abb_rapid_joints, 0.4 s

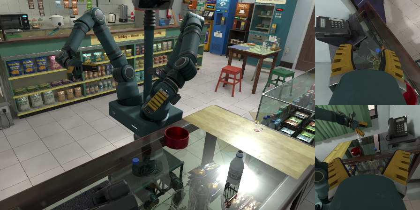R joints -7 15 9 120 79 62 57, 431 69 237, -4 100 -8, 100 4 -9, 87. L joints 28 -18 -15 121 40 36 56, 391 460 205, 79 -6 -61, -46 -72 -53, 60. Torso joints 161. Camera 862 1005 575, -61 -66 -44, -74 67 4
T_ROB_R: MoveAbsJ [-7.4,15.0,9.2,120.0,79.0,62.0,56.5], vmax, fine, tool0;
T_ROB_R: g_MoveTo 87.0;
T_ROB_L: MoveAbsJ [28.2,-18.2,-14.9,120.7,39.6,35.8,56.0], vmax, fine, tool0;
T_ROB_L: g_MoveTo 59.8;
Set_torso [160.8];

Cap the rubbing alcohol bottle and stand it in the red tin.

T_ROB_R: MoveAbsJ [-14.0,27.6,13.7,114.4,81.4,56.9,50.6], vmax, fine, tool0;
T_ROB_L: MoveAbsJ [44.8,-9.4,10.5,115.4,3.2,32.4,92.1], vmax, fine, tool0;
T_ROB_L: g_MoveTo 49.2;
